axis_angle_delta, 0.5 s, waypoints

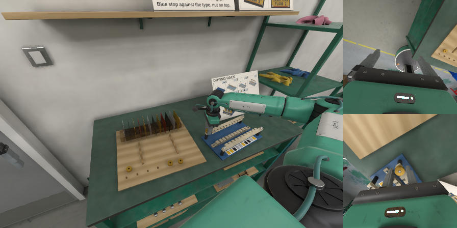R 473 -509 86, -1 1 -100, 88 -48 -1, 34. L 553 288 264, 0 0 -100, 0 -100 0, 110. Base. Head -32 38. Camera 128 -46 627, 67 -41 -62, -53 -85 0

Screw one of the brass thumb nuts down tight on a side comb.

right position: 0.0 0.0 0.0; rotation: 0.01 -0.01 1.00 64.6
left position: 0.0 0.0 0.0; rotation: -0.48 -0.88 -0.03 0.1
base: 0.0 0.0 0.0
